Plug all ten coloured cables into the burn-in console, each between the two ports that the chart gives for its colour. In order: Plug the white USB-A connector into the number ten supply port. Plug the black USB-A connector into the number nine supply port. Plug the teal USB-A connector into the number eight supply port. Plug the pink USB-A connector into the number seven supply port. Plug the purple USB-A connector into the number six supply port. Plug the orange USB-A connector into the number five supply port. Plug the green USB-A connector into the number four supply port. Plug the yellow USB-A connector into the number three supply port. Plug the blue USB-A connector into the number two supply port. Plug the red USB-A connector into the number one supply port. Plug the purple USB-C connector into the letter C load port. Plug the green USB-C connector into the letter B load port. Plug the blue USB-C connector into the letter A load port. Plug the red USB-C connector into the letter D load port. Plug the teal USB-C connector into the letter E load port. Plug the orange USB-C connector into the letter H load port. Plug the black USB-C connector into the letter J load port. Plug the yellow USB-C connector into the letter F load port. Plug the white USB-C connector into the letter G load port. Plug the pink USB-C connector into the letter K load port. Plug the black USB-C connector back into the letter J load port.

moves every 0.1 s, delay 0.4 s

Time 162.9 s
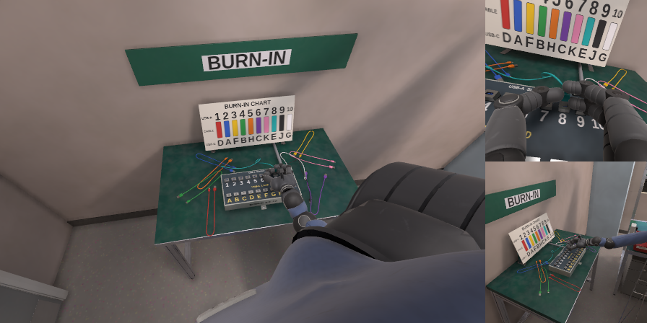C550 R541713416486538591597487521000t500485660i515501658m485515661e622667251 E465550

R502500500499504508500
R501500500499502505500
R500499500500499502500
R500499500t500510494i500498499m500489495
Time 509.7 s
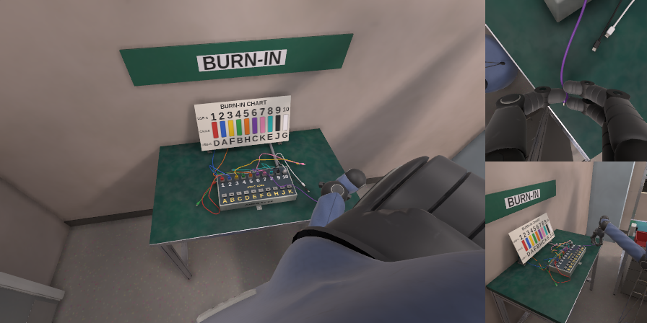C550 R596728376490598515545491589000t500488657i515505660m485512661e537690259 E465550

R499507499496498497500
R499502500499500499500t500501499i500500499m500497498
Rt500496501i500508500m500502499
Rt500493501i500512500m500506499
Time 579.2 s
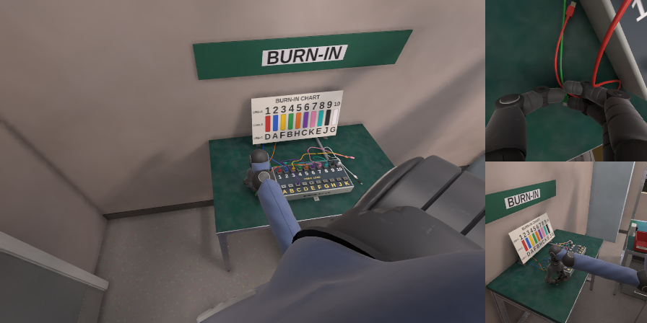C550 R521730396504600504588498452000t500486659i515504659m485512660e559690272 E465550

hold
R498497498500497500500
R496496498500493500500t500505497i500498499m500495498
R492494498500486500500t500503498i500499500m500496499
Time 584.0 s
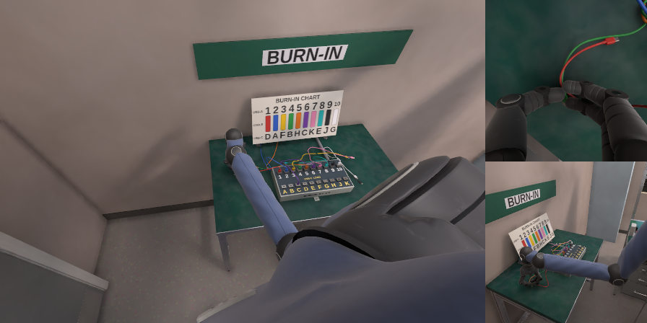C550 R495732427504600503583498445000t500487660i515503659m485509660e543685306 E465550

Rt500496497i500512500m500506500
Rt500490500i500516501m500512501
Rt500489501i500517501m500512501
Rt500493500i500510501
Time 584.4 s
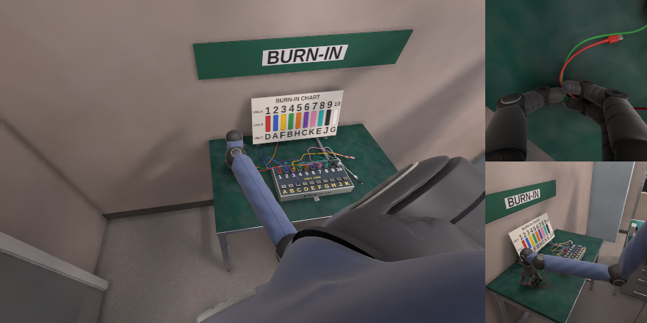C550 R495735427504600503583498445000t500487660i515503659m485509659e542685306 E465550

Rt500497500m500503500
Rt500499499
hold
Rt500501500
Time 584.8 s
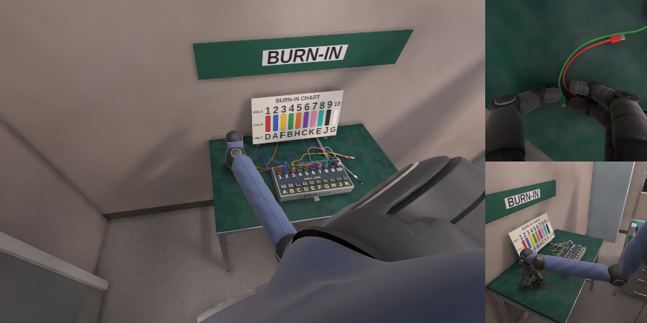C550 R495735426504600503583498445019t500478659i515519660m485520660e542685305 E465550

hold
hold
hold
hold
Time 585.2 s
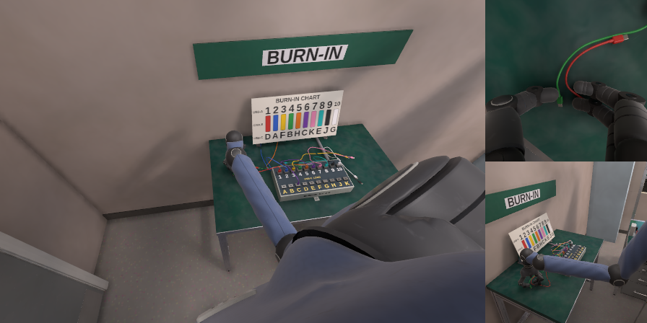C550 R495735426504600503583498445023t500476658i515521660m485522660e542685306 E465550

R500495499
R499492499
R497492500
R494493500500499500500t500503500i500497500m500496500
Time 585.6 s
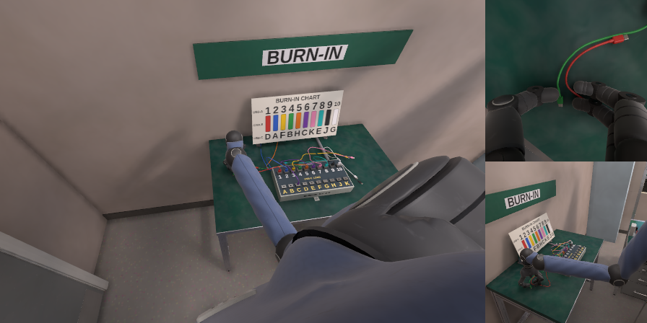C550 R495735426504600503583498445022t500477659i515521660m485522660e542685306 E465550

R493494500499492500500t500503498i500497499m500498499
R493496500498486500500t500503500i500497500m500497500
R496497500499489500500t500503498i500497499m500498499
Rt500507497i500494498m500494498
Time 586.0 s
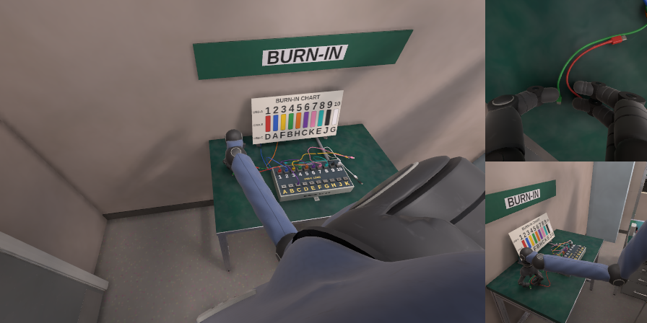C550 R494733427504600503583498445022t500477659i515521660m485522660e542684307 E465550

Rt500500499i500499500m500499500
Rt500498502i500502501m500501501
hold
Ri500502501
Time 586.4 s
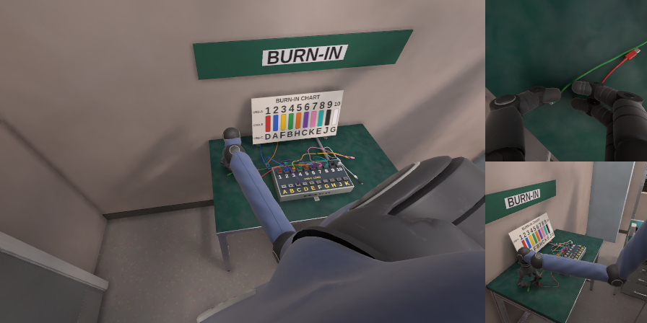C550 R492732427504600502590497457014t500481657i515517660m485518659e541684307 E465550

hold
hold
hold
R499498499500502500500
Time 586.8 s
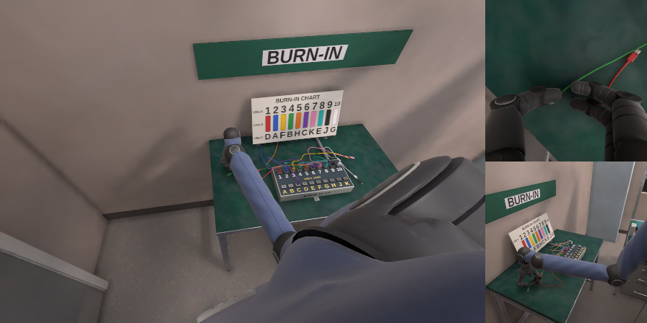C550 R492732427504600502590498457015t500481658i515518660m485518660e540684307 E465550

R496498498500512501500
R494497497499522501500e495498505
R493497496499527500500e496497507
R492497497499528500500e498497509
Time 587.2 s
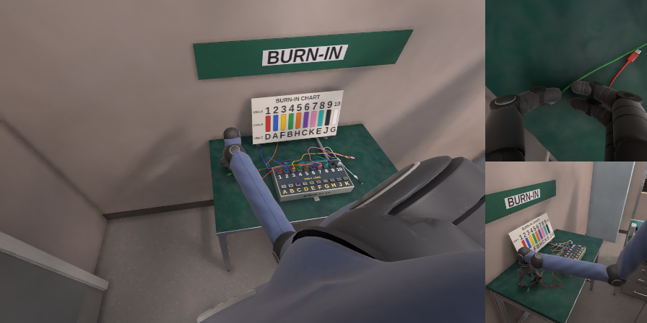C550 R492732427504600502590498457015t500481659i515518660m485518660e540684307 E465550

R492497497500528501500
R493497497500526501500
R496497497499516500500
hold
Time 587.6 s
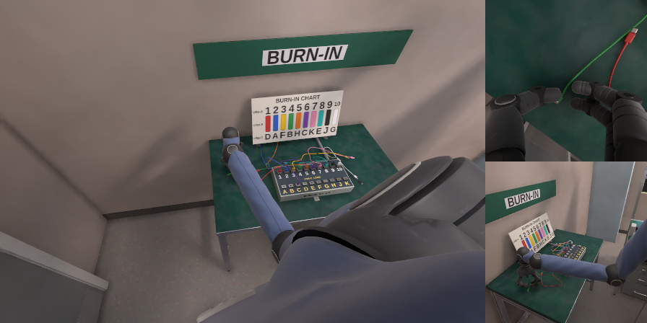C550 R489732426503600500572498430015t500481659i515518660m485518660e540684309 E465550

hold
hold
R500499499502499498500
R500502499504499494500
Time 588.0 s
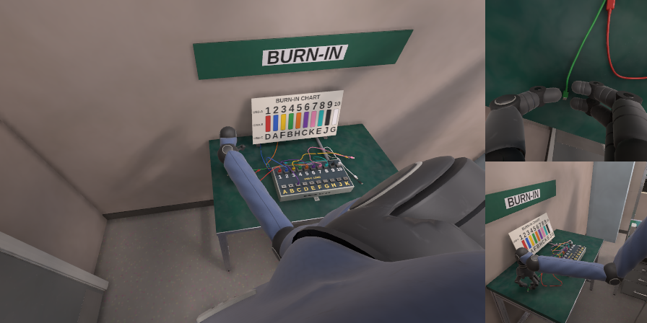C550 R487731426502600499547498412015t500481659i515518660m485518660e540683311 E465550

R500504499504498491500
R500504499
R500503499
R499502498500500500500
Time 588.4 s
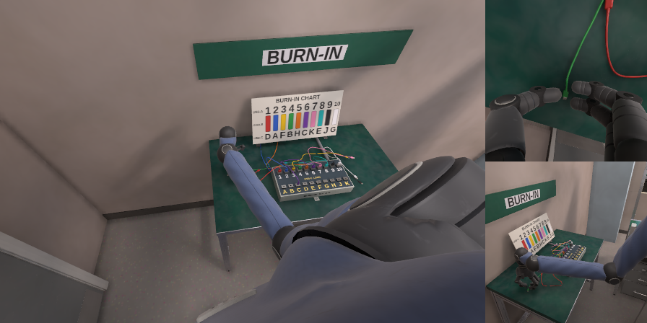C550 R487731426505600500548498412015t500481659i515518660m485518660e543682313 E465550

R500502498
R500502498
R500503499
R500502499
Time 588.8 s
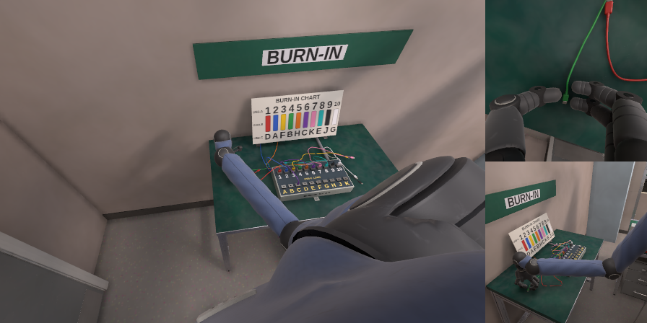C550 R487734426512599503549497413015t500481659i515518660m485518660e547681315 E465550

R500502499
R500498499m500500501
hold
hold
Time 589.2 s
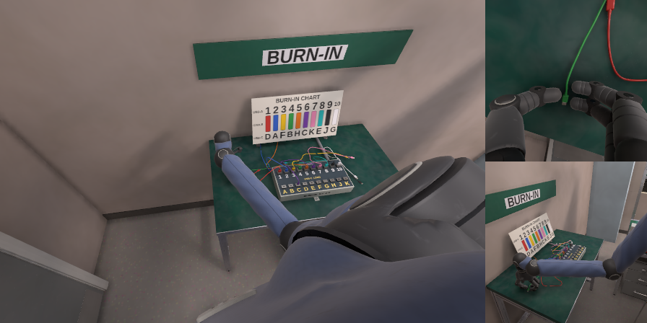C550 R487735426512599503549497413015t500481659i515518660m485518659e546682315 E465550

hold
hold
hold
hold
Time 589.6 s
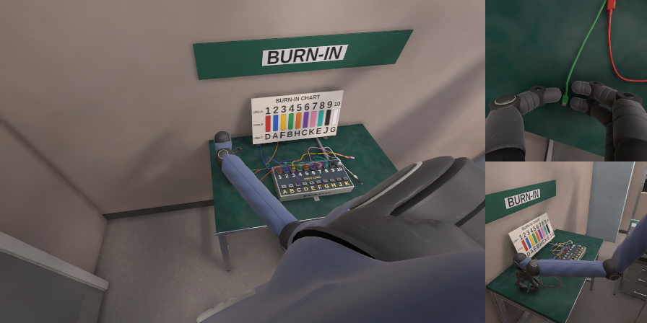C550 R487735426512599503549497413015t500480659i515518660m485518660e546682315 E465550

R500497499t500504500i500496500m500496501
Rt500505500i500495500m500495500
Rt500505500i500495500m500495500
Rt500504500i500495500m500494500
Rt500504500i500495500m500495500
Rt500501500i500495500m500498500
Ri500499500m500498499
Rt500503498i500498499m500496498
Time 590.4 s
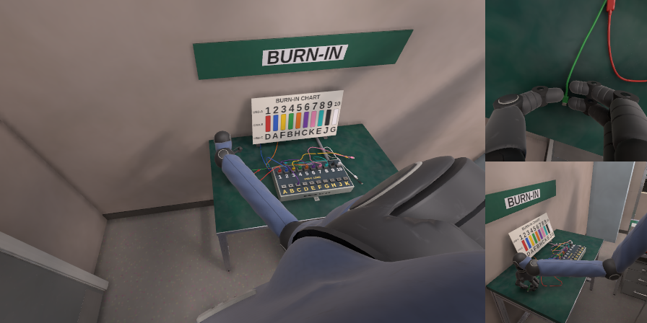C550 R487735426512599503549497413006t500485659i515513660m485513660e547682315 E465550

Rt500505497i500497498m500494497
hold
hold
hold
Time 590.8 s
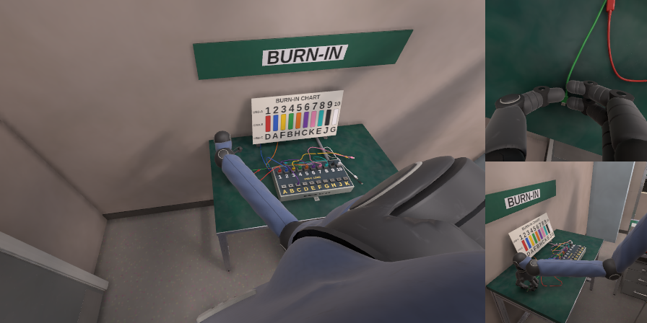C550 R488735426512599503549497413002t500486659i515510661m485512661e547682315 E465550

Rt500505497
hold
hold
R500497498t500507496i500497498m500493497
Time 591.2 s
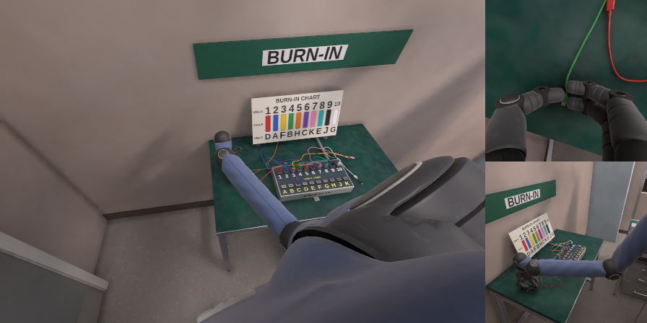C550 R487735426512599503549497413001t500486659i515508660m485512661e547682315 E465550

R500494498
R500490499i500497498
R500487499m500492496
R500484499
R499483499
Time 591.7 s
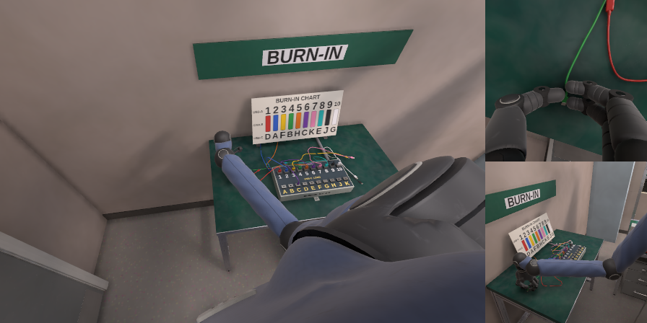C550 R488734426512599503549497413000t500487659i515507659m485512661e547682315 E465550

R499488499
hold
hold
hold
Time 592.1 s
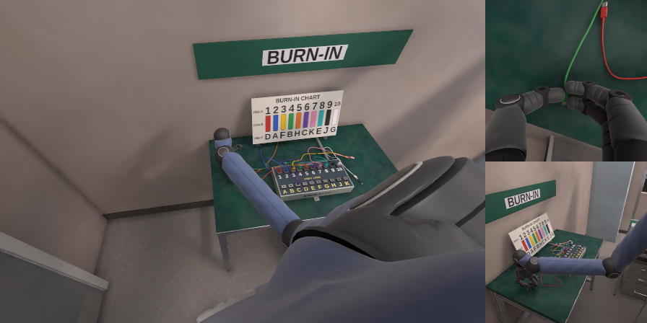C550 R487728426512599503549497413000t500487659i515507659m485512661e549681317 E465550

hold
hold
hold
hold
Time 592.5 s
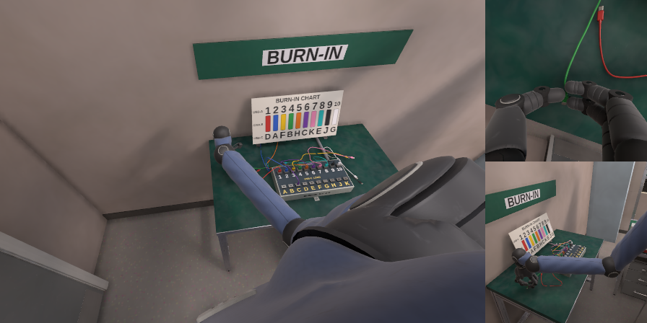C550 R487728426512599503549497413000t500487659i515507659m485512661e549681317 E465550

hold
R501493499
R502485498501499500500
R504474497506495499500
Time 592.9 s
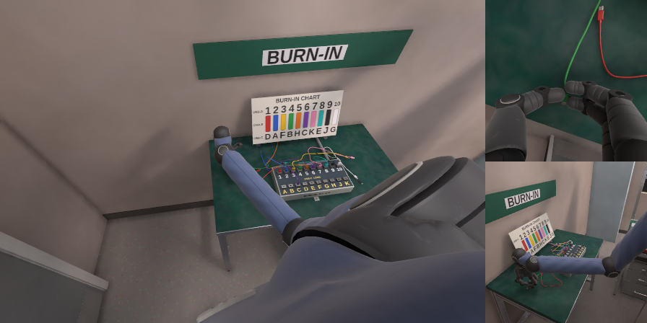C550 R487728426512599503549497413000t500487659i515507659m485512661e549681317 E465550

R507465494511490497500
R518459489517480494500
R527459484520472493500
R530471482519470493500e576489481
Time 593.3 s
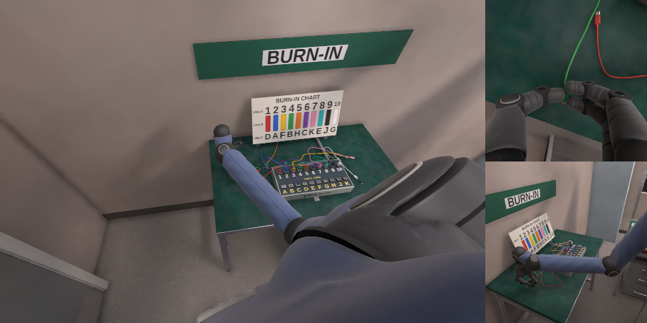C550 R488722425512599507552500415000t500487659i515507659m485512661e553680318 E465550

R529484483517471494500e567490473
R528492484515473494500
R527493484514475495500
R525491485514476496500
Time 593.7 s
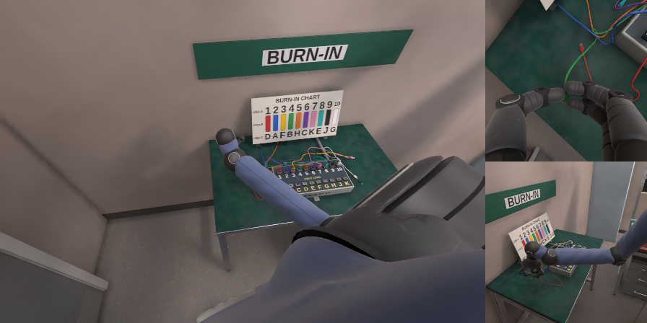C550 R498707421513592538579513440000t500487659i515507659m485512661e584676315 E465550

R526491485515477497500e509515407
R527491485516478497500e500512401
R531491483518480497500e501504402
R534490482520482497500e507495409
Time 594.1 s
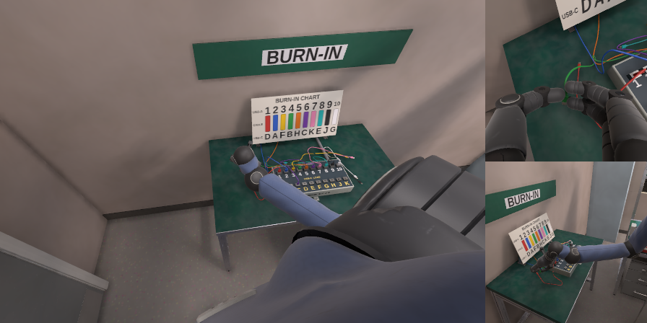C550 R508703415501581558596515477000t500487659i515507659m485512661e602675294 E465550

R536491481522483497500e514486417
R540491480525487497500e520478423
R545493479528492496500e523472428
R551496480529497495500
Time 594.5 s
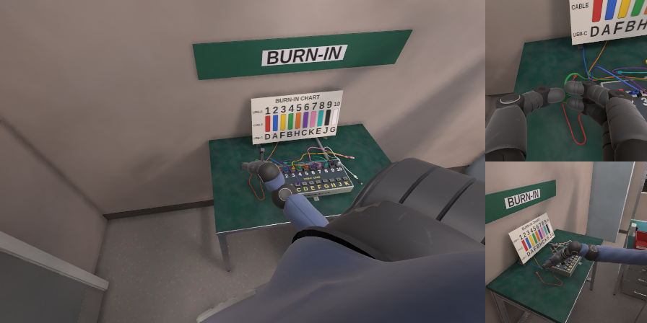C550 R520699410484566574599512511000t500487659i515507659m485512661e604677256 E465550

R555502483529501493500
R553514486525503493500
R546527490519504495500
R533534494512503497500
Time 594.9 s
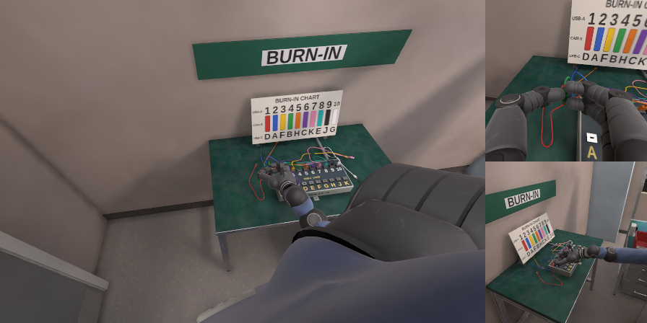C550 R537695402476537590596499527000t500487659i515507659m485512661e612667227 E465550

R518534496506502498500
R507527497e495504502
R502518498
R500509499
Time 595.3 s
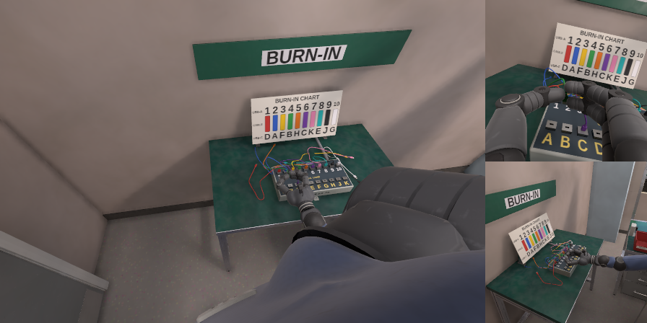C550 R556704399481513597597485521000t500487659i515506658m485512661e611663216 E465550

hold
hold
hold
hold
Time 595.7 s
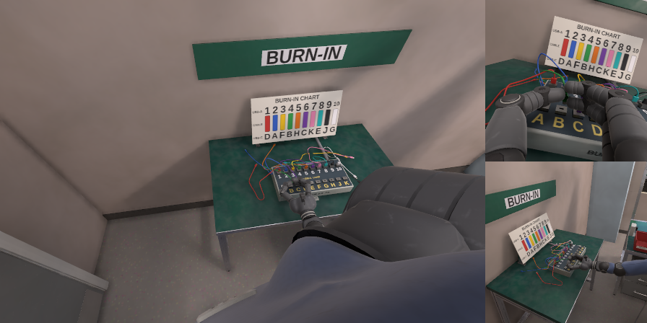C550 R559713398482511598597484520000t500487659i515506658m485512661e609664216 E465550

R499499500
hold
R498499500
hold
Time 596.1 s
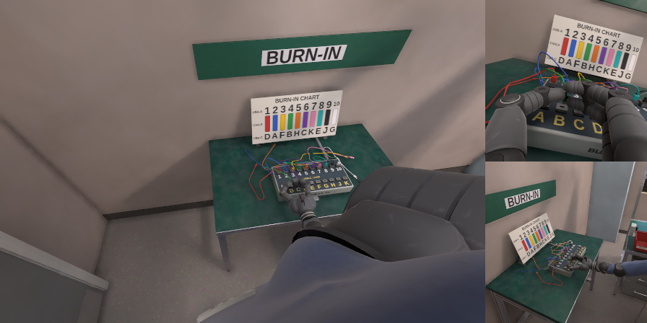C550 R559713398482511598597484520000t500487659i515506658m485512661e609664216 E465550

R499499500
hold
R499500500
R499501500498502500500
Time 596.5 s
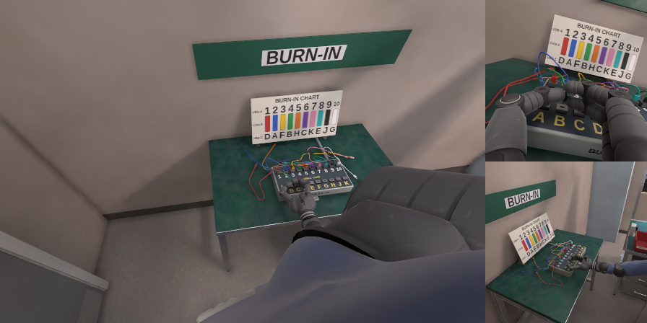C550 R558713398482511598597484520000t500487659i515506658m485512661e608665216 E465550

R498502499496504500500
R498503499496506500500
R498503499496505500500
R498502500
R499501502499501499500
hold
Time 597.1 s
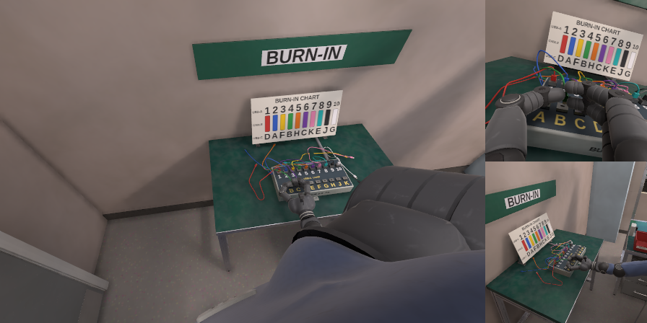C550 R558714398486515598597484517000t500487659i515506658m485512661e604666215 E465550

hold
R499500500
hold
R499499499
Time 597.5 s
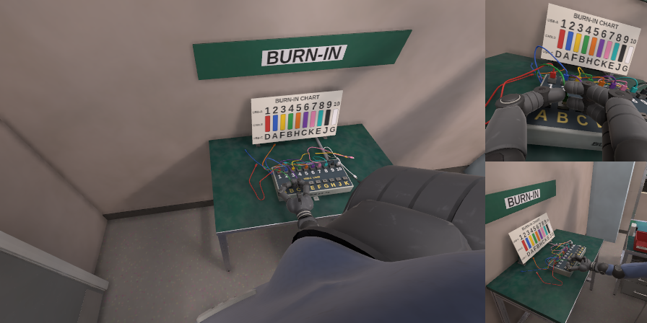C550 R558715398489518598598484513000t500487659i515506658m485512661e603667215 E465550

hold
hold
hold
hold
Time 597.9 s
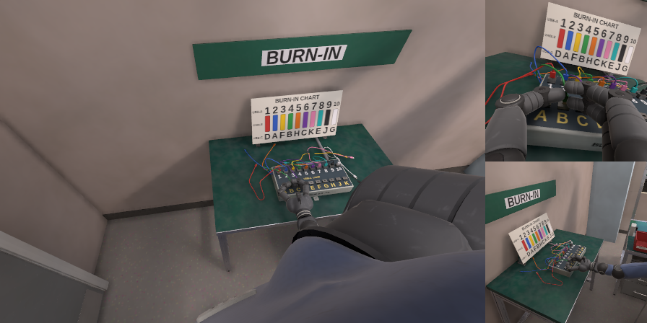C550 R558715398489518598598484513000t500487659i515506658m485512661e603667215 E465550

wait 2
R499499500
R499500500
R499500500501499500500
R498500500502499501500
R499500500501501501500
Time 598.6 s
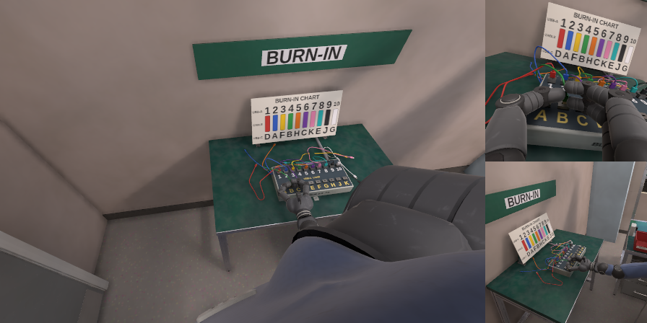C550 R558715398489518598598484513000t500487659i515506658m485512661e603667215 E465550

R499500499501502502500
R499499499501500503500
R500500499501499504500
R501501499502499505500
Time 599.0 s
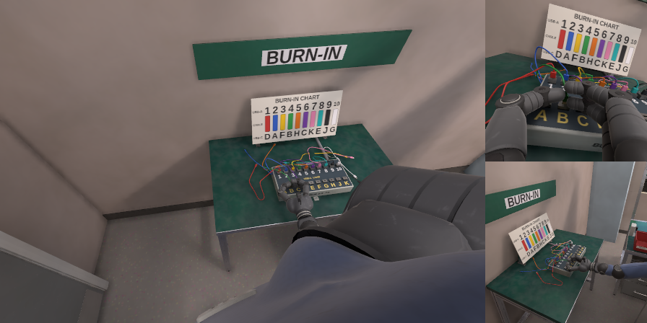C550 R558715398489516598598485514000t500487659i515506658m485512661e602667215 E465550

R501501499502500505500
hold
R500500500
hold
